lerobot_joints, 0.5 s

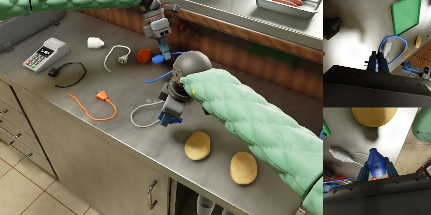R joints 98 39 -99 104 -79 67 -43, 787 -60 97, 4 32 -95, -96 -24 -12, 41. L joints 101 22 -111 58 -44 75 -8, 996 78 122, -15 -46 -88, -54 -71 46, 8. Torso joints 642. Camera 321 -343 698, 58 38 -72, 55 -84 0
{"right_j1.pos": 97.6, "right_j2.pos": 39.1, "right_j3.pos": -98.6, "right_j4.pos": 103.5, "right_j5.pos": -79.4, "right_j6.pos": 66.8, "right_j7.pos": -42.7, "right_grip.pos": 37, "left_j1.pos": 101.1, "left_j2.pos": 22.2, "left_j3.pos": -110.7, "left_j4.pos": 58.4, "left_j5.pos": -44.3, "left_j6.pos": 74.8, "left_j7.pos": -8.2, "left_grip.pos": 7, "t1.pos": 642.2}

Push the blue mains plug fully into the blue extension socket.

{"right_j1.pos": 93.4, "right_j2.pos": 42.7, "right_j3.pos": -91.5, "right_j4.pos": 100.7, "right_j5.pos": -73.0, "right_j6.pos": 58.2, "right_j7.pos": -47.7, "right_grip.pos": 29, "left_j1.pos": 96.8, "left_j2.pos": 25.4, "left_j3.pos": -99.8, "left_j4.pos": 59.3, "left_j5.pos": -31.0, "left_j6.pos": 75.4, "left_j7.pos": -9.8, "left_grip.pos": 0, "t1.pos": 642.3}
